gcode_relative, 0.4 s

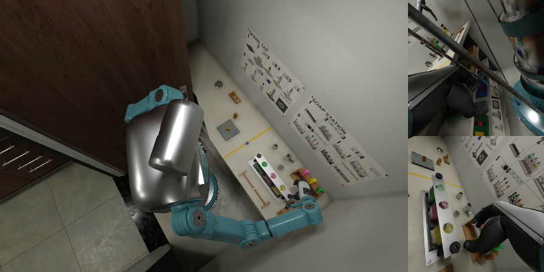R 559 -211 1038, 2 3 -100, 49 87 4, 44, tips 15 17 124, 24 76 125, 7 76 125. L 113 166 803, 2 -3 -100, -76 65 -4, 45, tips 15 -17 124, 24 -76 125, 7 -77 125. Base. Camera 100 -239 2169, 5 34 -94, 98 -20 -2

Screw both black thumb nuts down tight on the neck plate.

T1 G91 G1 X0.0 Y0.0 Z0.0 A0.0 B0.0 C0.0 S44.6
T2 G91 G1 X0.0 Y0.0 Z0.0 A0.0 B0.0 C0.0 S45.3
M100 (base) 1.2 -2.4 -0.8
